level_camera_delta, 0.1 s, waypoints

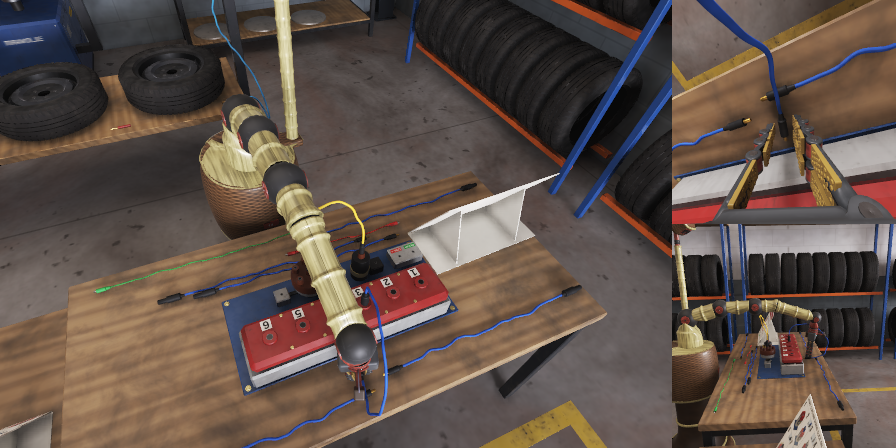R 76 1016 381, 9 98 17, -99 10 -5, 28. Base. Camera 1059, 1 75 66, 100 -1 0

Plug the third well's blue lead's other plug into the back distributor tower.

R505513498495491509500 B500500500
